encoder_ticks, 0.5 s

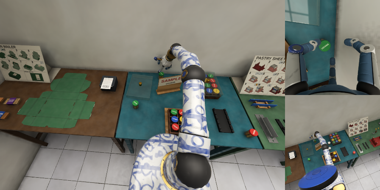R joints 8 70 22 42 -7 50 26, 786 58 121, 34 24 -91, 87 -46 20, 70, tips 0 -43 146, 38 22 147, -37 22 147. Torso joints 581. Base. Camera 13 157 795, 58 5 -81, 8 -100 0
2137,2842,2296,2531,1967,2613,2342,70,0,-43,146,38,22,147,-37,22,147,581,0,0,2048

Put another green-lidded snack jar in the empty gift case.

2138,2858,2294,2541,1966,2585,2335,70,0,-44,146,37,21,147,-37,22,147,581,0,0,2048
